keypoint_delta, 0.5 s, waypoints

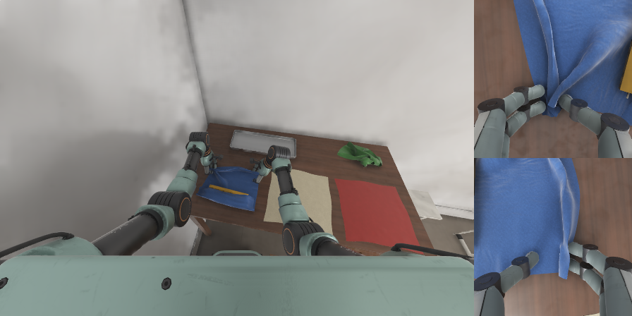R 98 739 405, -31 95 11, 21 -4 98, 36, tips 0 -28 145, 12 27 147, -12 23 145. L -137 743 443, 10 99 -3, -20 -1 -98, 17, tips 0 16 142, 12 -19 144, -12 -17 144. Base. Head 0 55. Camera 1558, 0 82 57, 100 0 0

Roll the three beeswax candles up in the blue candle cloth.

R501503507507498530495500474t500517495i500487497m500490498 L501503508500499488503500510t500506503i500497502m500495504 B500499501 E500500
